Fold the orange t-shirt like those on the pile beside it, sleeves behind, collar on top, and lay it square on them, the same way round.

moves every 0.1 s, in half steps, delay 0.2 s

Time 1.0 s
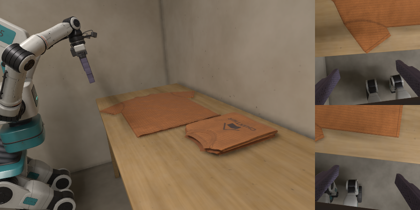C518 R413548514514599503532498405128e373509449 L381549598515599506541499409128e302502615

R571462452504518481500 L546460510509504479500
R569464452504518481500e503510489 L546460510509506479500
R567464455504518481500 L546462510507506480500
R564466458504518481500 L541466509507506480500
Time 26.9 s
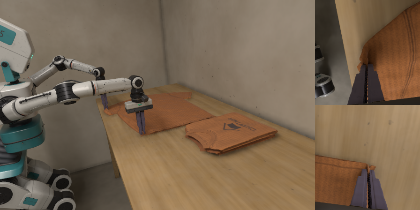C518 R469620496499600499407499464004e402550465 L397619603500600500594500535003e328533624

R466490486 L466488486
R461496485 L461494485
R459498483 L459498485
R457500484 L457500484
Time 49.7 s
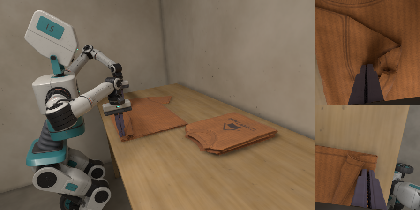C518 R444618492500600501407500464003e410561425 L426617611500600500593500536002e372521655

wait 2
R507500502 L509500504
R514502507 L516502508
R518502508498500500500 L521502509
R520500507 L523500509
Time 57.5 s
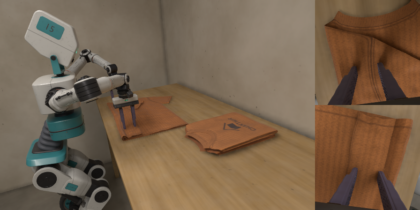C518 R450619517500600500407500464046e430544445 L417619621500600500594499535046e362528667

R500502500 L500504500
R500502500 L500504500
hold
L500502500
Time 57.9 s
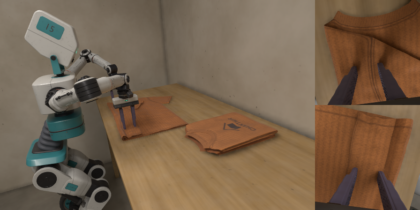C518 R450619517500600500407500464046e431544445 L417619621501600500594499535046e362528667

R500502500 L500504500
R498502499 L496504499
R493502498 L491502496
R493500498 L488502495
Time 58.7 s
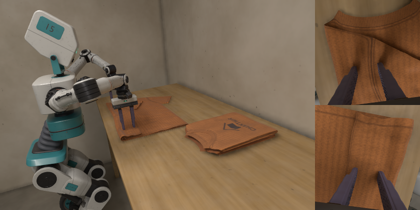C518 R449619516500600500407500464046e430545444 L415620620501600500594499535046e361528667

R493502498 L488502495
R493502498 L488502495
R493502498 L489502497
R495502497 L491502498
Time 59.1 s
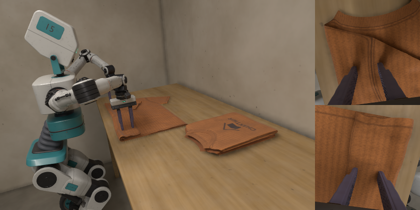C518 R447620516500600500407500464046e429545443 L412620619500600501594500535046e361528668

R498502499
hold
hold
R498482500 L500494500
R498464500 L500486500498500500500
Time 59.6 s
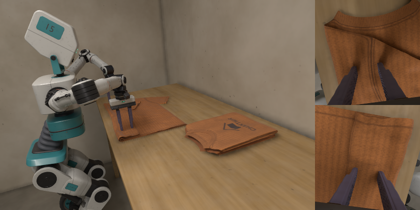C518 R446620515500600500407500464046e429545443 L411620618500600501593500535046e360528668

R503466505 L500482500
R507480511 L500484500
R513486521 L502488500
R520488530 L502490500
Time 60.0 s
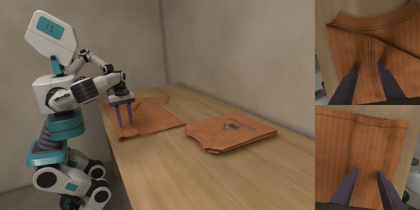C518 R446614516500600500407500464046e429544443 L411617618500600500594500535046e359528668

R526488539 L501492496
R530490548 L504492491
R534492558e529474559 L507492486
R538492563 L506494484
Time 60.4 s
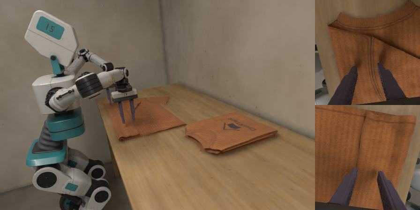C518 R450611522500600500407500464046e432541449 L411615618500600500594500535046e358527668

R541492568 L507496480
R540494573 L509496477
R538496573 L510496475
R534498572 L510496475
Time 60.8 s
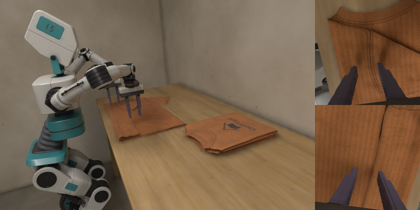C518 R457610533500600499407499464046e439536464 L412614615500600500593500536046e361525665

R529498567 L511496477
R522500565 L511498477
R516500568 L509500477e516490482
R515502572 L509500479
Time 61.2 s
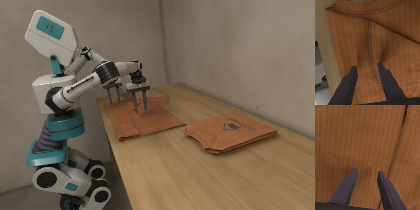C518 R466609551499600499407499464046e444535480 L415613609500600500593500536046e366524662

R514502575e502500576 L511500477
R511504578 L510502475
R509506578 L511504477
R509506578 L511506477
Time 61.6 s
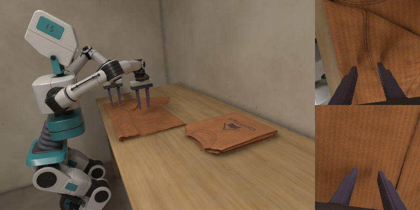C518 R469609564499600499407499464046e446536496 L417613605500600500593500536046e370522658

R508508574 L511506477
R505508571 L509506479
R503510565 L508506484
R502510559 L507506486
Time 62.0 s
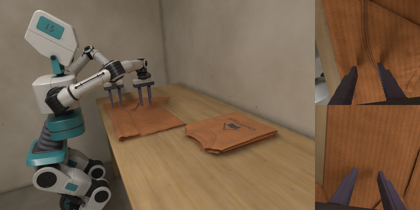C518 R471610583499600499407499464046e444540514 L419614599500600500593500535046e374522654

R500510549 L504506491
R500512541 L502508493
R498512533 L501510498
R496516526 L500512500
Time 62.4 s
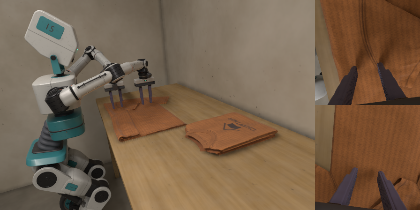C518 R471613596499600499407499464046e440544528 L421615596500600500593500535046e377523652

R498526517 L500514500
R499532513 L500516500
R499524506
L500504500
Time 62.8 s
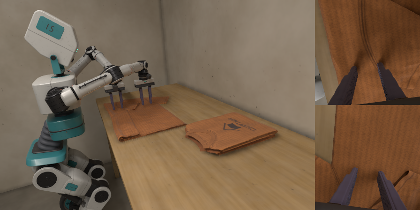C518 R471616602500600500407500464046e438548535 L421618595500600500593500535046e378524652

hold
hold
R500500500
R500504500
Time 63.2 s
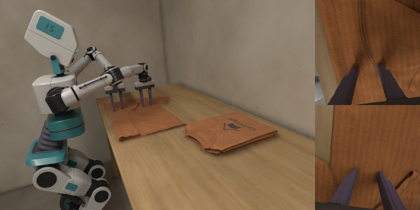C518 R471620603500600500407500464046e438550536 L421619595500600500593500535046e379524652

R500506500
R500508500
R500510500
R500512500
hold
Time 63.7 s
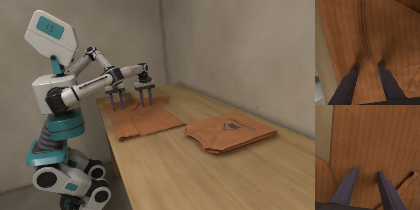C518 R471620603500600500407500464046e438550536 L421619595500600500593500535046e379524652

hold
hold
R500510500
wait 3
L500502500
hold
L500504500
hold
hold
L498504500
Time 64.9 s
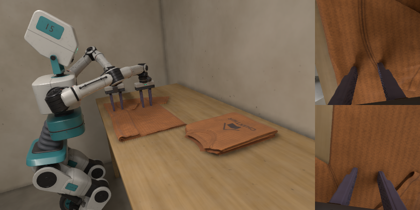C518 R471620603500600500407500464046e438550536 L421619595500600500593500535046e379524652

L493504498
L491502496
L489502497
L489502497
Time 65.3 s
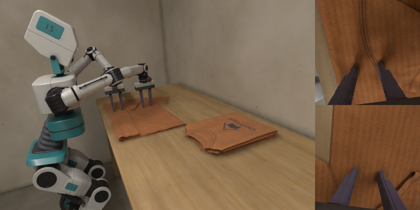C518 R471620603500600500407500464046e438550536 L420620595500600500594500535046e379524652

L488502495
L488502495
L488502495
L489502497
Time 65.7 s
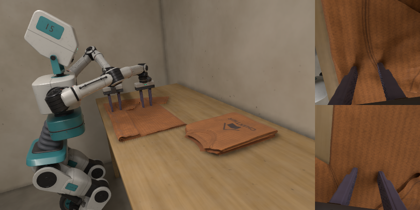C518 R471620603500600500407500464046e438550536 L418620594500600500593500536046e378524652

L489502497
L489502497
L489502497
L489502497
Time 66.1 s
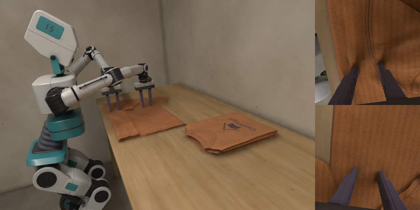C518 R471620603500600500407500464046e438550536 L415620593500600500593500536046e378523652

L488502495
L488502495
L488502495
L489502497
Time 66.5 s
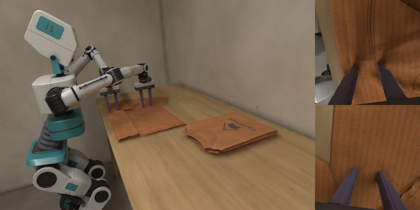C518 R471620603500600500407500464046e438550536 L413620592500600500593500536046e377522652

L489502497
L491502498
L496502499
hold
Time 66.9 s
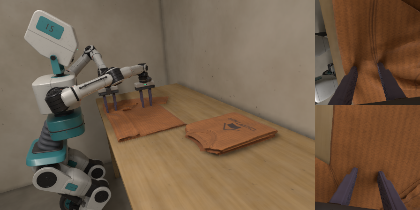C518 R471620603500600500407500464046e438550536 L411620591500600500593500536046e377522651

hold
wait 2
R500492500 L500482500500500502500
R500476498 L500460502
R501466498 L506448507
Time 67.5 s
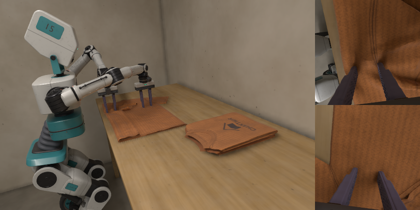C518 R471620603500600500407500464046e438550536 L410619591500600500594500535046e376522652

R501464496 L512448514
R506468490 L521450526
R510470481 L527456537
R515470470 L531470544
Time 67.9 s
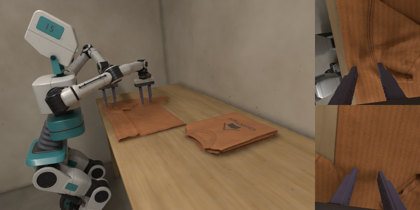C518 R471614602500600500407500464046e437547535 L411610593500600500593500535046e372520653

R518472463 L532484546500498500500e487506513
R522474456 L532494548500496500500
R525476451 L531498550502494500500
R527484448 L532500556502492500500
